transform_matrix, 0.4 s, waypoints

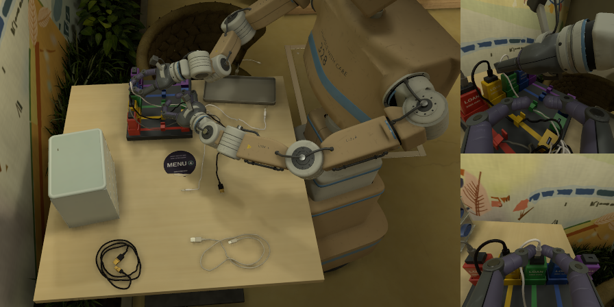R 639 -264 125, 85 -32 -41, -33 -94 6, 3, tips 0 -9 144, 0 11 146. L 536 -183 120, 29 -94 -21, -93 -32 15, 16, tips 0 16 130, 0 -17 131. Base. Camera 685 730 1124, -20 -53 -82, -94 34 1
right matrix: 0.403 -0.327 0.855 0.639 -0.086 -0.943 -0.321 -0.264 0.911 0.056 -0.408 0.125; gripper: 0.003; thumb: 0.000 -0.009 0.144; index: 0.000 0.011 0.146
left matrix: 0.212 -0.935 0.285 0.536 -0.153 -0.320 -0.935 -0.183 0.965 0.155 -0.211 0.120; gripper: 0.016; thumb: 0.000 0.016 0.130; index: 0.000 -0.017 0.131
base: 0.000 0.000 0.000

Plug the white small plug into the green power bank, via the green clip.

right matrix: 0.409 -0.327 0.852 0.639 -0.086 -0.943 -0.321 -0.264 0.908 0.059 -0.414 0.125; gripper: 0.000; thumb: 0.000 0.026 0.119; index: 0.000 -0.039 0.102
